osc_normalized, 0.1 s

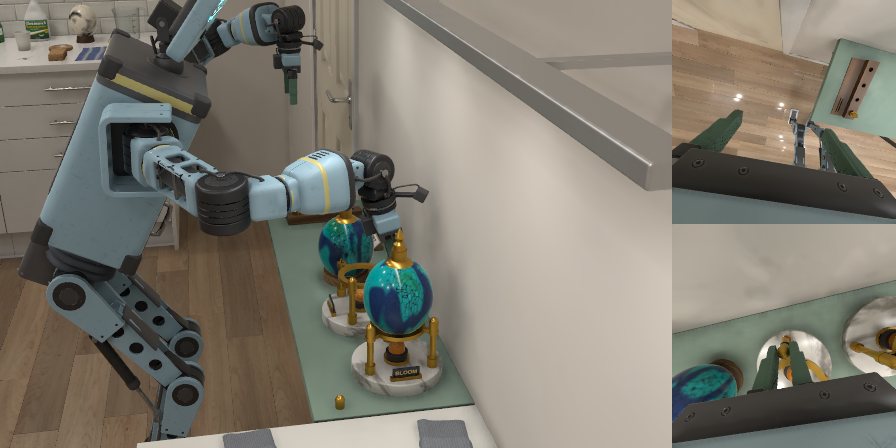R 550 -456 930, 25 0 -97, -1 -100 0, 16. L 435 319 1078, 0 0 -100, 0 -100 0, 110. Base. Camera 176 -1940 1694, 15 90 -41, 99 -17 -1

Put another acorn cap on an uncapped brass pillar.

[0.001, 0.001, -0.018, 0.000, 0.000, 0.000, 1.00, 0.000, 0.000, 0.000, 0.000, 0.000, 0.000, -1.00, 0.000, 0.000, 0.000]
